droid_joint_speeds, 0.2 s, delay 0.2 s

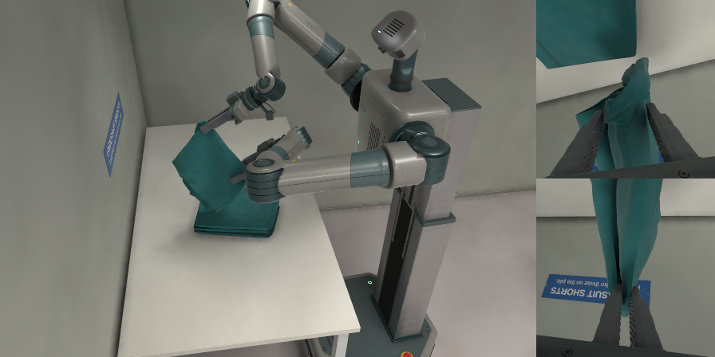R joints 134 24 -125 132 -119 81 -54, 623 -165 1237, 78 -23 -58, 28 96 0, 10. L joints 88 -1 -105 124 28 -99 111, 537 -142 1056, 79 -23 -57, 28 96 0, 60. Torso joints 787. Base. Camera 693 1141 2007, -16 -78 -60, -98 21 -1

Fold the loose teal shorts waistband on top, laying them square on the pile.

[0.00, 0.00, 0.00, 0.00, 0.00, 0.00, 0.00, 0.95, 0.00, 0.00, 0.00, 0.00, 0.00, 0.00, 0.00, 0.53, 0.000, 0.000, 0.000, 0.00]
